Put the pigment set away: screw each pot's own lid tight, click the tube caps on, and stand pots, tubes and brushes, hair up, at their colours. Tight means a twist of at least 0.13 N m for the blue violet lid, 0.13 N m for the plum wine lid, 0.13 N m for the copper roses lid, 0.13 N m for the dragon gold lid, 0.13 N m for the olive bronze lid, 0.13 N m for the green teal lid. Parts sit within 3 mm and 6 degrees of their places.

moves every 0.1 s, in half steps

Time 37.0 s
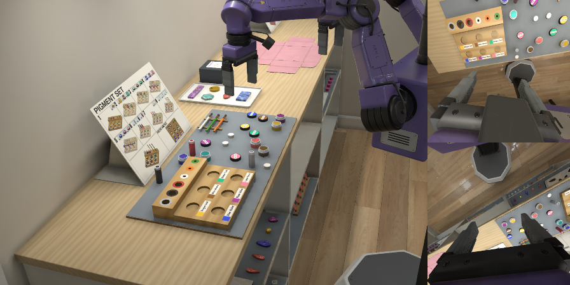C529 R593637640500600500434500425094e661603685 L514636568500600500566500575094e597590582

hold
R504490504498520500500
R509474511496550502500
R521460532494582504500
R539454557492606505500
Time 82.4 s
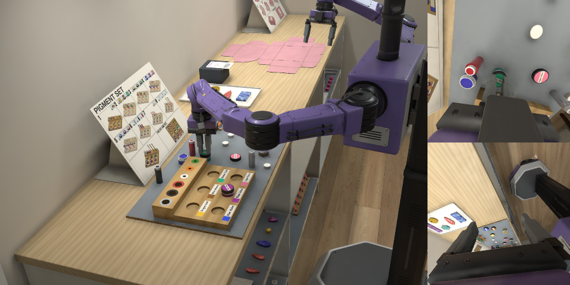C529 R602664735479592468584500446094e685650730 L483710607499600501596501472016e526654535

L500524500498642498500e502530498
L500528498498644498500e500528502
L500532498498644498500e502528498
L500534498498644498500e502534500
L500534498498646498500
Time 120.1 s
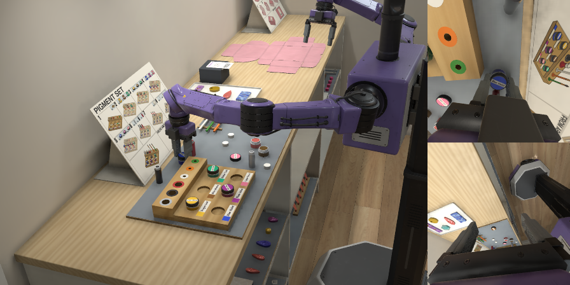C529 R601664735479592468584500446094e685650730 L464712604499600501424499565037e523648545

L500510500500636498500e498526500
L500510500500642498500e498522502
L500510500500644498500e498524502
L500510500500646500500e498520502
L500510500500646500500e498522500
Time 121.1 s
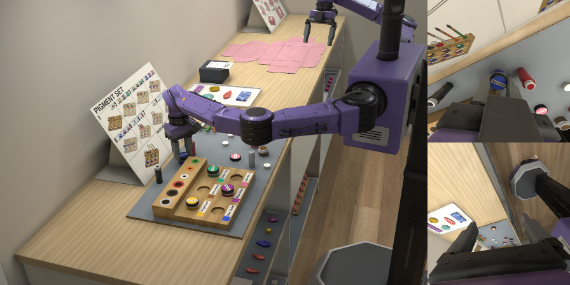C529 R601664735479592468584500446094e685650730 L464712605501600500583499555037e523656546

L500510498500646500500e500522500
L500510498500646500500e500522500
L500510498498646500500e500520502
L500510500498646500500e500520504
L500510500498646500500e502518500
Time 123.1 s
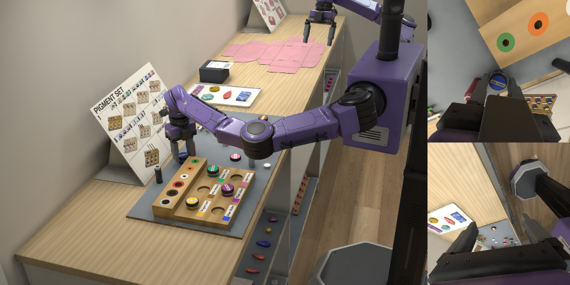C529 R601664735479592468584500446094e685650730 L464713605499600500415499448044e524666546

L500486500500466498500
L500474500500432498500
L500476500500402498500e496480504
L500484500500382498472e498482500
L502494498500370500500e496486500
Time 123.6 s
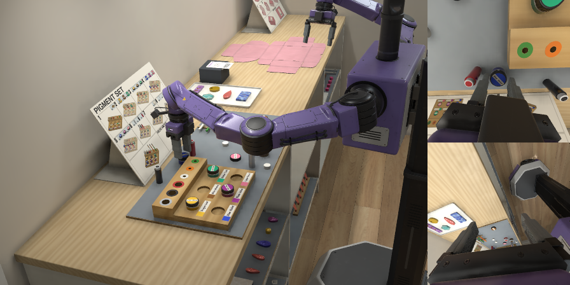C529 R601664735479592467584500446094e685650730 L464709605500600500454500411026e524663546

L500498498500366500500
L502500500500364500500
L500498500500364500500e498484500
L500500500500364500500
L500500500500364500500
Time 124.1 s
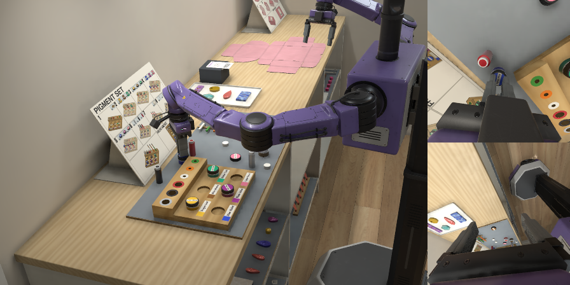C529 R601664735479592468584500446094e685650730 L464709604500600500543500410016e523660545

L500500500500364500500e500488498
L500500500500364500500
L500500500500364500500
L500500500500364500500e498484502
L500502498500364500500
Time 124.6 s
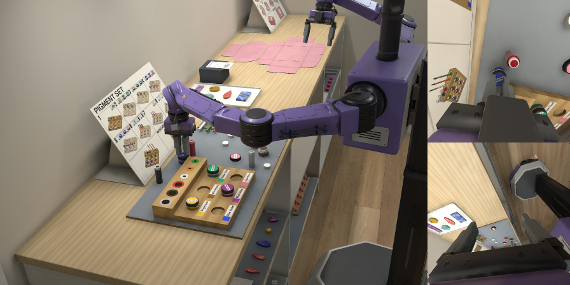C529 R601664735479592467584500446094e685650730 L464709605500600500598500481016e523656545

L500506498500376500500
L500512498500436500500
L500516500500508500500e502510500
L500516500500574500500e500524502
L500518500500612500500
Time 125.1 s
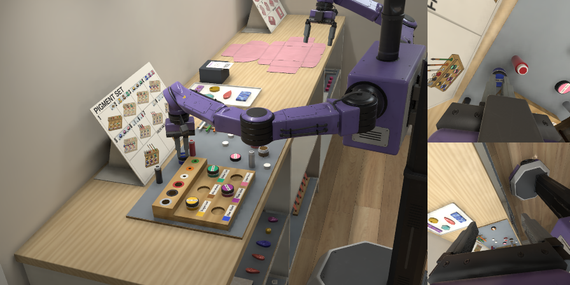C529 R601664735479592468584500446094e685650730 L464710605499600500600501498016e523656545

L500522500500630498500
L500526500498638498500
L500528500498640498500e502530504
L500532498498642498500e502530502
L500534498498642498500e504532498
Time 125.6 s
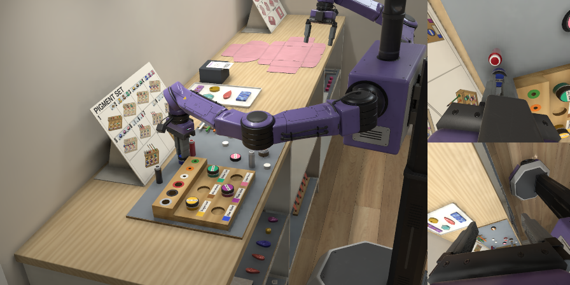C529 R602664735479592468584500446094e685650730 L464710605499600500559501419016e523659545

L500536498498642498500e504530498
L500536498498642498500e502530502
L500536498498642498500e502530502
L500536498498642498500e502530502
L498536498498640498500e502524502
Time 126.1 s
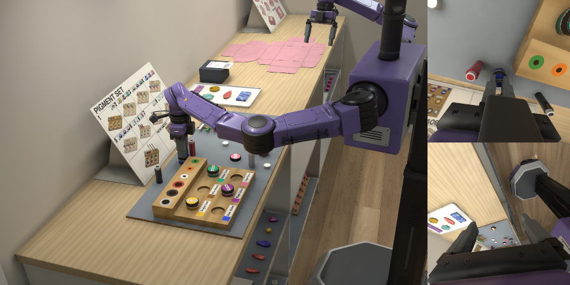C529 R602664735478592467584500446094e685650730 L464710605498600501468500405016e524662546

L498536496498638498500e502526502
L498534496498628498500e502524502
L498534496498594498500
hold
hold
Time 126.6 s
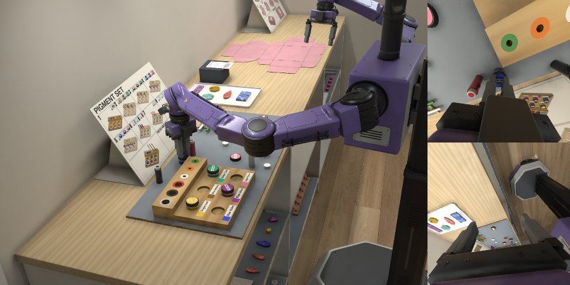C529 R602664735478592468584500446094e685650730 L464710605499600501417499445016e524665546

hold
hold
hold
L496514496498470498500
L496496496498436496500
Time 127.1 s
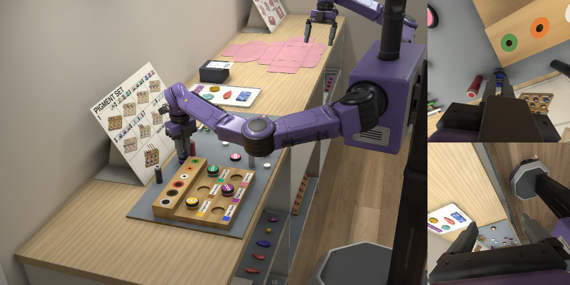C529 R602664735479592467584500446094e685650730 L464710605499600501419499441016e524664546

L496492498498406498500e498484500
L498492498500390498500e498484498
L500492500500384500500e500486496
L502494500500382500500e498486500
L502500500500382500500
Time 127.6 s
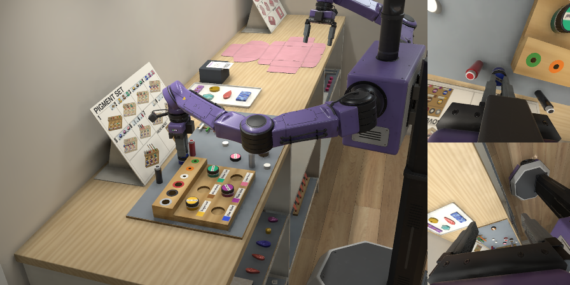C529 R601664735479592468584500446094e685650730 L464709604500600500482500402016e523661546

L500508500500392500500
L500516500500448500500
L500520500500514500500e502514500
L500524500500568500500
L500528500498596500500
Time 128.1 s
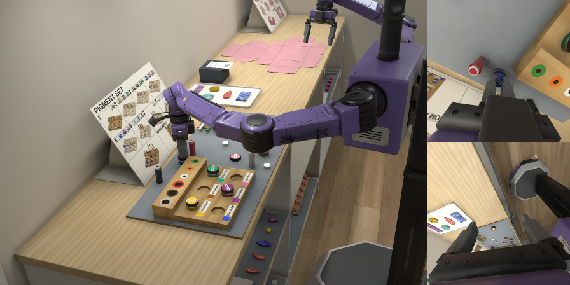C529 R602664735479592468584500446094e685650730 L464710605499600501494501400016e523661545

L498532498498608500500
L496534498498612498500e504526502
L496534496498614498500e504528500
L496534496498614498500e504530502
L496534496498614498500
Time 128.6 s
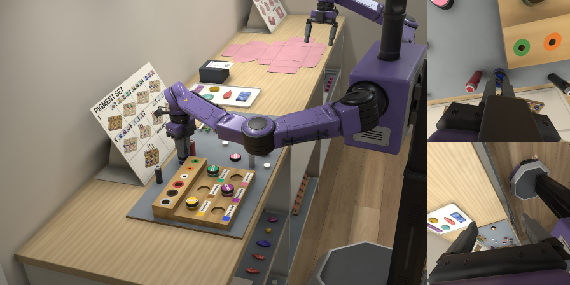C529 R602664735478592467584501446094e685650730 L465710605499600501428500430016e524664546

L495534495498610498500
L495534495498582498500
L495534495498550498500
hold
hold
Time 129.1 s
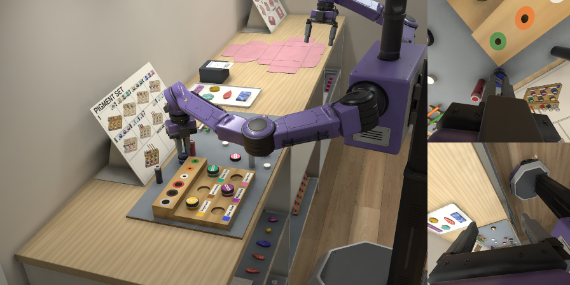C529 R602664735478592467584501446094e685650730 L465710605499600501406500465016e524665546

hold
hold
L495514495498470498500
L495496495498434498500e500490496
L495492495498396498500
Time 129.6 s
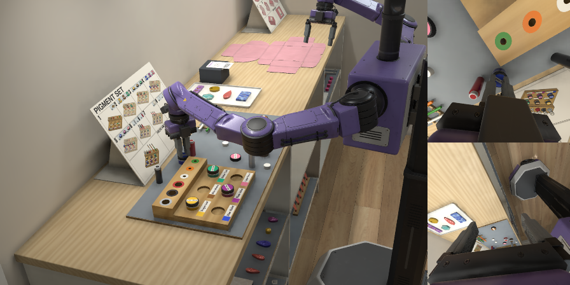C529 R601664735479592467584500446094e685650730 L464710605500600500414500448016e524664546

L496492496498374500500e501482494
L500492496500362502500e499486494
L502494498500358502500
L502500500500356500500
L500508500500368500500
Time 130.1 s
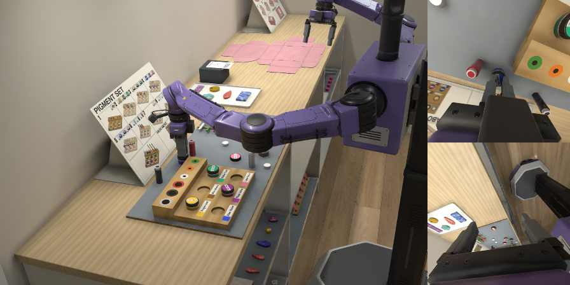C529 R601664735479592468584500446094e685650730 L464709604500600500481500402016e523661545

L500516500500430500500e498500502
L500522500500502500500
L500524500500562500500
L500528500500594500500
L500532498498608498500e502526504
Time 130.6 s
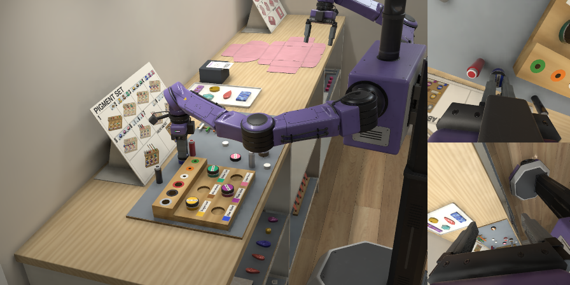C529 R602664735479592468584500446094e685650730 L464710605499600501481501402016e523661545

L498534498498612498500e504528502
L498534496498614498500e502526502
L496534496498616498500e504528502
L496534496496616498500
L496534496496610498500
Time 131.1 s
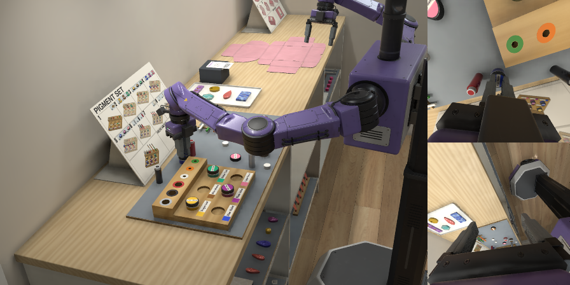C529 R602664735478592467584500446094e685650730 L465710605499600501419500442016e524664546

L496534496498582498500
hold
L497534494498524498500
hold
hold
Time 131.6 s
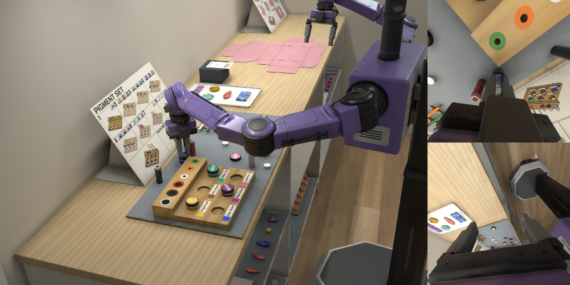C529 R602664735478592467584500446094e685650730 L465710605499600501406500466016e524664546

hold
L495512495
L496496496498500498500
L498492498498486498500
L502492502498466500500e500494500
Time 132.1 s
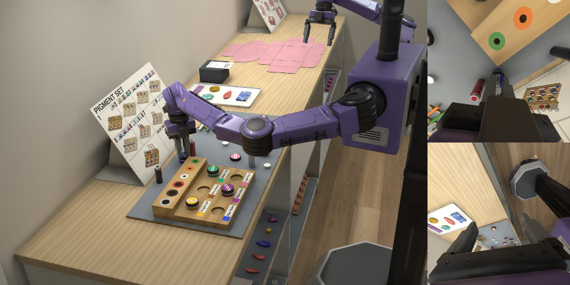C529 R601664735479592467584500446094e685650730 L464710605500600500407501463016e524664546

L504492504500434502500e500496498
L505494505500404502500e498492500
L502496502500382500500
L500500500500372500500
L498502498500366500500e498484498
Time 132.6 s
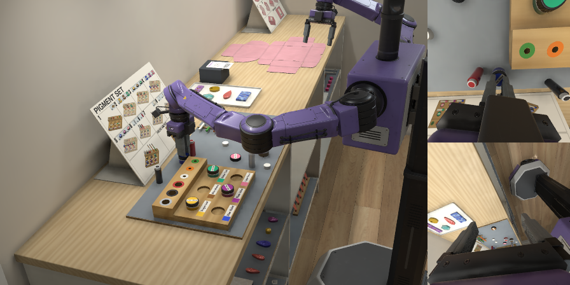C529 R601664735479592468584500446094e685650730 L465709606500600500445500417016e523661546

L500500498500366500500
L500500500500366500500
L500500500500366500500e498484500
L500500500500366500500
L500500500500366500500e498488502
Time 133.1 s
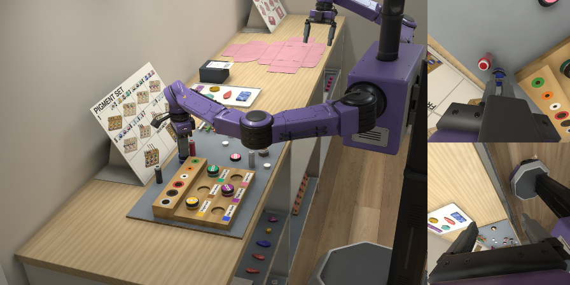C529 R601664735479592468584500446094e685650730 L465709605500600500541500409016e523658545

L500500500500366500500
L500500500500372500531
L500500498500406500500
L500500500500446500500
hold
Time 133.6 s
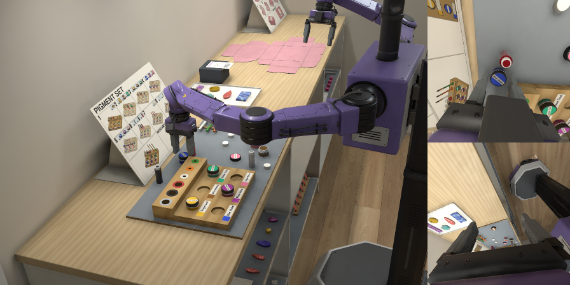C529 R601664735479592468584500446094e685650730 L465709605500600500589500455047e523655545

L500502500
L500512500
L500520500e500516502
L500520500
L500514500500500500460
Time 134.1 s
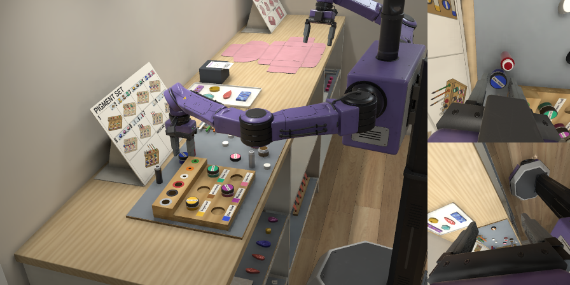C529 R601664735479592468584500446094e685650730 L465712605500600500590500456046e523656545

L500506500500500500460
L502502500500500500463
hold
L500500500
L500484500
L500462498
L503430488500496500500
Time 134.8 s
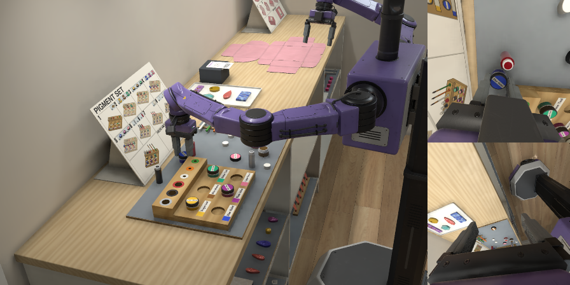C529 R601664735479592467584500446094e685650730 L465710605500600500590500456037e523656545

L511412471500492500500
L526418431500490500500
L541438390500490500500e533482389
L553462357500488498500e550498363
L559480342500488498500
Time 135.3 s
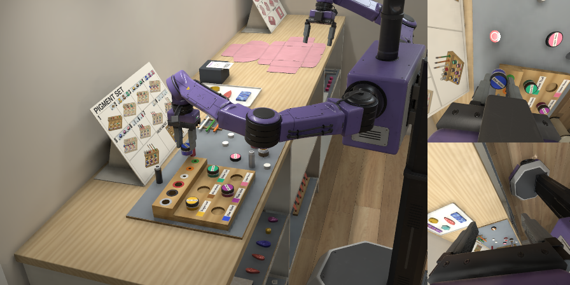C529 R601664735479592467584500446094e685650730 L470696591499600500592501462037e527650530

L562492336498488498500
L564500336498488498500
L564508336498488498500
L564514336500488498500
L564520336500488498500
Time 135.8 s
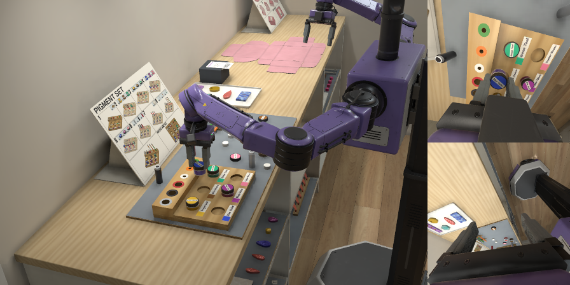C529 R601664735479592467584500446094e685650730 L481696559499600500595501470037e544652504

L561524340498488498500
L555528357498488498500
L547528379498488498500
L535526409500488498500
L526522437500490498500
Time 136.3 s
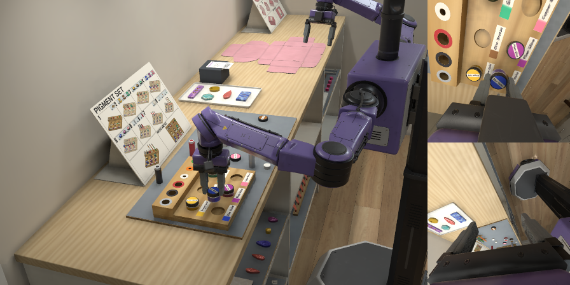C529 R601664735479592467584500446094e685650730 L491701532500600500598500478037e564655490

L514514465500492500500
hold
L503504494
hold
hold
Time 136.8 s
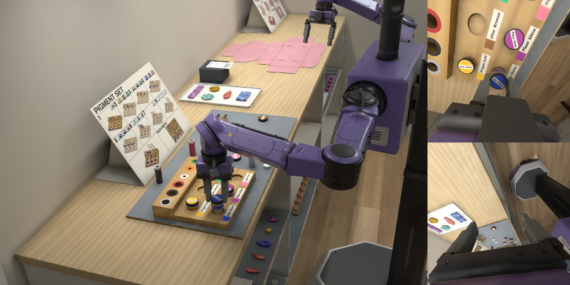C529 R601664735479592468584500446094e685650730 L493703528500600500598500481037e567655489

hold
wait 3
L500514500
L500530500
L500534498
L500528500
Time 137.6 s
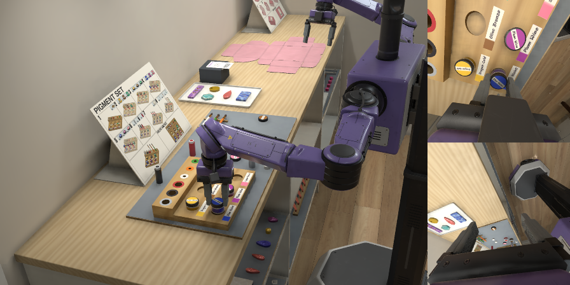C529 R601664735479592468584500446094e685650730 L493706528500600500598500481037e567655489

L500516500500500500500
hold
hold
hold
L500500500500500500512
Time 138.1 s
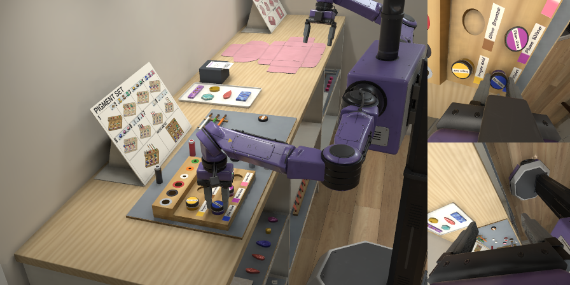C529 R601664735479592468584500446094e685650730 L493708528500600500598500481037e567656489

hold
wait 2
L500498500
L500482500
L502462504500496500500
L507444529500472500500
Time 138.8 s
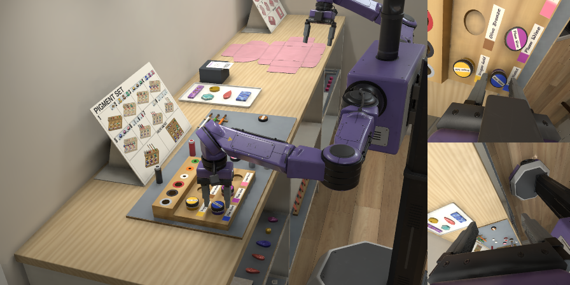C529 R601664735479592468584500446094e685650730 L493706528500600500598500482049e567655489

L513438562500446500500
L518448601500424500500
L523464630500414498500
L527480646500410498500
L530492653500408498500
